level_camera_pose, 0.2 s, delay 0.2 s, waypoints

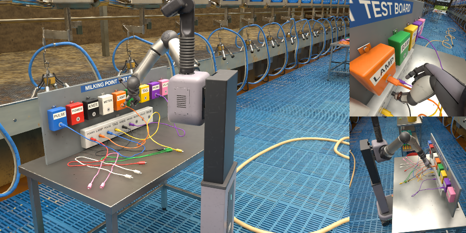R -267 522 1895, -57 79 22, 59 21 78, 27, tips 12 12 105, 13 67 106, 5 37 59, -9 34 54. Base. Camera 1530, 0 30 95, 100 0 0
R433630724443579522559521578027t500500500i500500500m500500500r500500500 B500500500

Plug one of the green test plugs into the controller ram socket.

R446631715459580545587517547029t500498500i500502500m500500504r500500501 B500499500
